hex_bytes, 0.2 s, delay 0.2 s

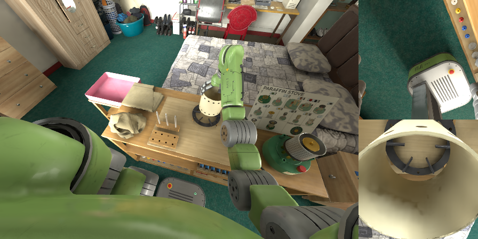R 214 519 512, 2 98 17, -98 -1 18, 126, tips 20 -78 144, 18 77 144, -18 78 143, -18 -79 143. L -495 734 116, 0 100 0, 70 0 71, 126, tips 18 74 147, 18 -74 147, -18 -74 147, -18 74 147. Base. Camera 784, 0 85 53, 100 0 0

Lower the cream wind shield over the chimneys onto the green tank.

83C53C71B81D81087B03E7FF7D07FE8008437FF8008497FF8007B7805800800800800800800000800800800800800800800800800800800800800800800
